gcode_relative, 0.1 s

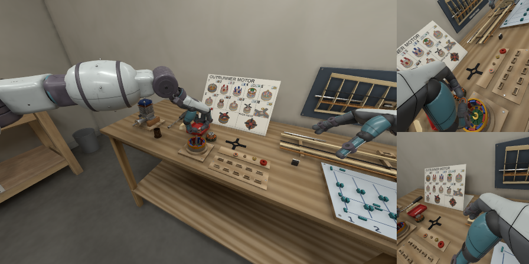R 773 -146 177, -18 65 -74, 97 26 -1, 119, tips 21 -14 152, 30 130 154, 6 130 155. L 722 294 105, 3 -2 -100, -86 50 -3, 6, tips 25 -38 134, 27 -73 136, 9 -55 79. Base. Head 29 32. Camera 253 43 436, 74 40 -54, 48 -88 0

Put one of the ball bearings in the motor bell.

T2 G91 G1 X-0.9 Y3.0 Z-4.1 A0.0 B0.0 C0.0 S0.0
